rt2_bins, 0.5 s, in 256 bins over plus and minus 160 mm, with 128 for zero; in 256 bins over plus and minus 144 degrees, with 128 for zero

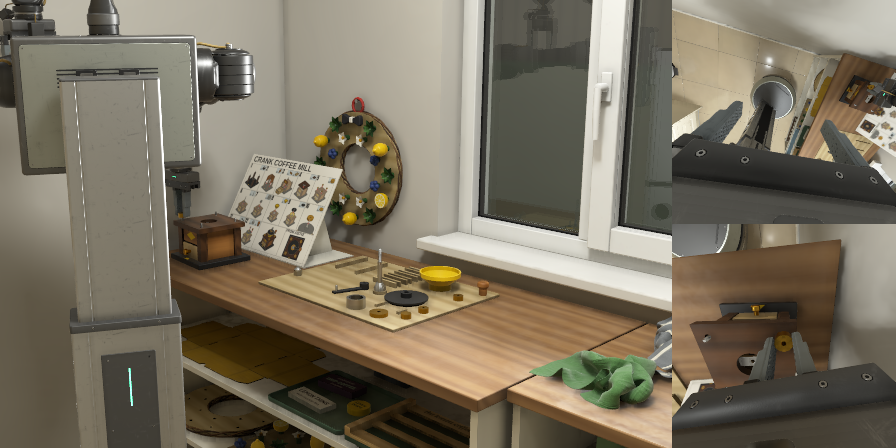R 630 -199 142, 0 0 -100, 83 56 0, 24. L 399 164 563, 0 0 -100, 47 -88 0, 110. Base. Camera -1807 42 666, 94 -27 -23, -28 -96 -1

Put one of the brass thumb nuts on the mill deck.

0 128 128 124 128 128 128 255 128 128 128 128 128 128 0 128 128 128
